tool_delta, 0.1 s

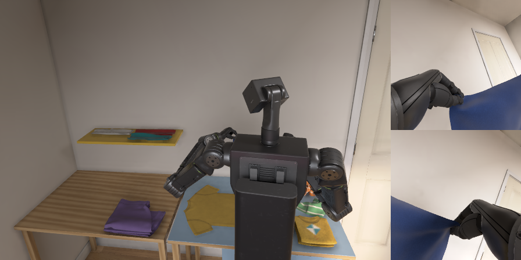R 427 616 1363, -6 65 76, 29 -72 63, 0, tips 10 35 105, 14 42 105, 3 40 106, -11 38 102, -24 40 92. L 207 616 1466, 81 54 22, -30 71 -63, 0, tips 12 -34 106, 20 -40 105, 6 -39 106, -8 -36 47, -18 -35 43. Base. Camera 1906, -2 36 93, 100 5 0

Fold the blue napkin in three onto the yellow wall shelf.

R501500500500500500500t505517493i502489495m501494496r500500500l500500500 L499500499500500500500t501481492i498506497m498508496r500500500l501501501 B497543508
